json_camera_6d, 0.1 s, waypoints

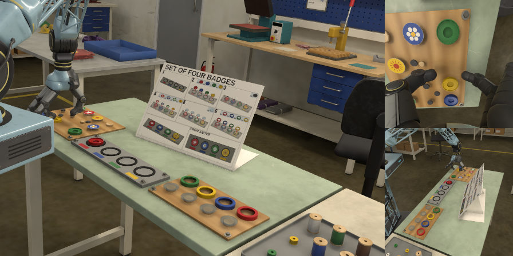R -483 -49 1680, -9 94 34, -78 15 -61, 54, tips 0 -39 162, 30 125 157, 0 38 165, -30 125 157. Camera 615, 9 -94 -34
{"arm": {"position": [-0.483, -0.049, 1.680], "rotation": [0.621, 0.315, -0.718, -0.779, 0.147, -0.609], "gripper": 0.054, "thumb": [0.000, -0.039, 0.162], "index": [0.030, 0.125, 0.157], "middle": [0.000, 0.038, 0.165], "ring": [-0.030, 0.125, 0.157]}}

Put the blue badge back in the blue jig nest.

{"arm": {"position": [-0.521, -0.065, 1.715], "rotation": [0.716, 0.301, -0.630, -0.692, 0.187, -0.698], "gripper": 0.054, "thumb": [0.000, -0.040, 0.162], "index": [0.030, 0.125, 0.157], "middle": [0.000, 0.038, 0.165], "ring": [-0.030, 0.125, 0.157]}}
